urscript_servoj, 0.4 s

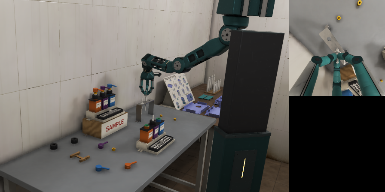R joints -32 49 46 -33 -71 -124, 608 268 182, 0 0 -100, -94 34 0, 2, tips 0 -8 152, 9 5 152, -9 5 152. Torso joints 836. Base. Camera -1226 788 702, 93 -26 -28, -25 -97 6
servoj([-0.5642, 0.8587, 0.8015, -0.5682, -1.2371, -2.1593])
rq_move(251)
set_thumb([0.000, -0.008, 0.152])
set_index([0.009, 0.005, 0.152])
set_middle([-0.009, 0.005, 0.152])
set_torso([0.836])
set_base([0.000, 0.000, 0.0000])

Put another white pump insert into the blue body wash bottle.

servoj([-0.5660, 0.9078, 1.0700, -0.5339, -1.5123, -2.3288])
rq_move(255)
set_thumb([0.000, -0.005, 0.150])
set_index([0.005, 0.002, 0.150])
set_middle([-0.005, 0.002, 0.150])
set_base([0.000, 0.000, 0.0003])
